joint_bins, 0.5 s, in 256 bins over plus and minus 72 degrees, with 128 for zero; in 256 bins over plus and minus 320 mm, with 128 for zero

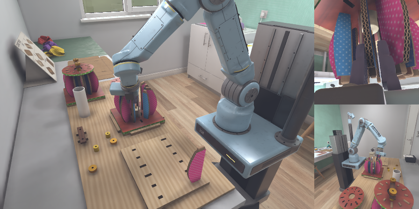R joints 1 25 -15 112 -37 59 -77, 465 -166 146, -19 -34 -92, 87 -49 1, 14. Torso joints 446. Base. Camera 677 475 540, -38 -76 -53, -89 45 0

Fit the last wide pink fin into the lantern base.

127 123 128 126 126 136 125 51 128 128 128 128
